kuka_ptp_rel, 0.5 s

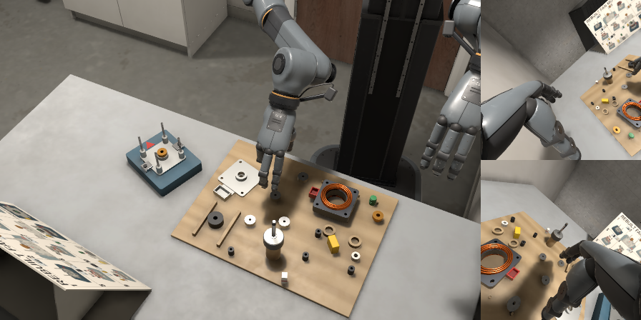R joints -13 31 -26 123 -5 -70 48, 456 -238 108, 0 0 -100, 98 -21 0, 96, tips 16 -11 122, 29 104 124, 6 105 125, -13 40 66. L joints 23 8 -24 123 10 -103 17, 522 61 317, 0 0 -100, -93 36 0, 96, tips 17 13 122, 29 -106 123, 6 -107 125, -18 -107 121. Torso joints 776. Base. Camera 1204 -129 1038, -62 -16 -77, -22 98 -3

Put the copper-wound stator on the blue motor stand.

R: PTP_REL {A1 8.75, A2 -11.59, A3 -13.36, A4 -10.41, A5 -12.88, A6 -6.02, A7 9.19}
L: PTP_REL {A1 0.08, A2 -0.03, A3 -0.01, A4 0.07, A5 -0.01, A6 -0.14, A7 0.04}
